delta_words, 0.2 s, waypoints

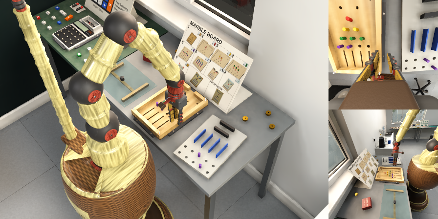R -16 1416 1113, -1 100 2, 69 2 -72, 25. Camera 1499, -4 77 64, 100 5 0

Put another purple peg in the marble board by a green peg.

R right 35 down 1 near 60 tipnear 1 ccw 1
